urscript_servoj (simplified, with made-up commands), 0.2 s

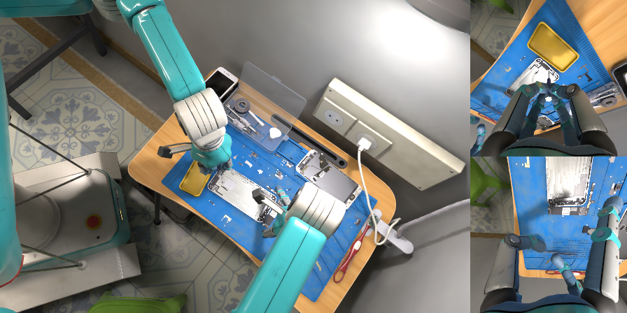R joints 104 59 -77 76 94 -85 48, 640 -271 80, 0 0 -100, 99 -14 0, 16, tips 0 -15 111, 93 0 111, 0 14 111, -95 0 110. L joints 120 18 -82 72 -89 80 -151, 541 -85 92, 10 -6 -99, -63 77 -11, 4, tips 0 8 123, 9 0 123, 0 -9 123, -10 0 124. Torso joints 43. Base. Camera 474 -329 785, 15 33 -93, 95 -30 5
right: servoj([1.8212, 1.0345, -1.3469, 1.3322, 1.6435, -1.4797, 0.8422])
right: rq_move(223)
right: set_thumb([0.000, -0.015, 0.111])
right: set_index([0.093, 0.000, 0.111])
right: set_middle([0.000, 0.014, 0.111])
right: set_ring([-0.095, 0.000, 0.110])
left: servoj([2.0862, 0.3130, -1.4341, 1.2615, -1.5468, 1.3899, -2.6289])
left: rq_move(247)
left: set_thumb([0.000, 0.008, 0.123])
left: set_index([0.009, 0.000, 0.123])
left: set_middle([0.000, -0.009, 0.123])
left: set_ring([-0.010, 0.000, 0.124])
set_torso([0.043])
set_base([0.000, 0.000, 0.0000])

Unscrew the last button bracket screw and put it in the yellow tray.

right: set_index([0.096, 0.000, 0.108])
right: set_middle([0.000, 0.015, 0.111])
right: set_ring([-0.096, 0.000, 0.108])
left: servoj([2.0896, 0.3136, -1.4314, 1.2589, -1.5439, 1.3936, -2.6316])
left: rq_move(255)
left: set_thumb([0.000, 0.001, 0.118])
left: set_index([-0.004, 0.002, 0.116])
left: set_middle([0.001, 0.003, 0.116])
left: set_ring([0.003, 0.002, 0.117])
set_base([0.000, 0.000, 0.0004])
